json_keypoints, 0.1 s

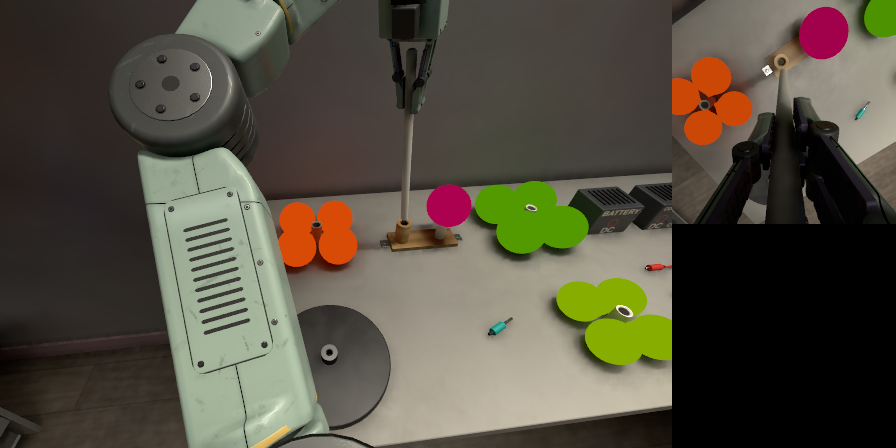R 740 -185 381, 5 -14 -99, -54 -84 9, 14. Base. Head -6 42. Camera 239 -9 565, 74 -8 -67, -11 -99 0
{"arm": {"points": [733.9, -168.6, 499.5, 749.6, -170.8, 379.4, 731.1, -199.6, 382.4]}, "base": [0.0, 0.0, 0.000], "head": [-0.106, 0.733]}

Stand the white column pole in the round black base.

{"arm": {"points": [694.2, -128.6, 513.2, 707.0, -139.3, 393.4, 696.1, -166.5, 398.3]}}
